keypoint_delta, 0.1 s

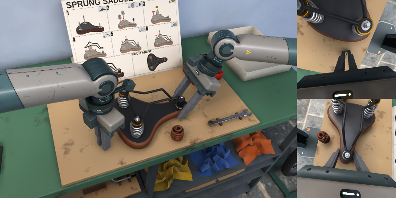R 145 643 566, -39 91 -16, -37 0 93, 55. L -82 648 420, 0 100 0, 71 0 -70, 12. Base. Camera 676, 5 73 68, 100 -8 0

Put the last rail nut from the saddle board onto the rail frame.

R500500500496500509504500490 L500468499496501516504501486 B500500500
